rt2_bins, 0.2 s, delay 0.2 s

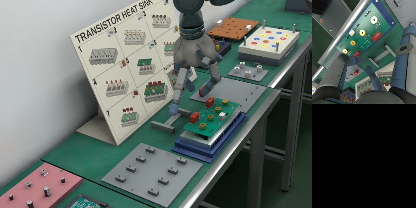R 469 228 107, 1 -14 -99, 100 10 0, 19, tips 0 -19 157, 124 0 138, 0 19 157, -124 0 138. Camera -92 1048 659, 56 -65 -51, -78 -62 -6

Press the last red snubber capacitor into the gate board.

0 145 97 118 138 128 128 224 128 128 128 128 128 128 128 128 128 128 128 128
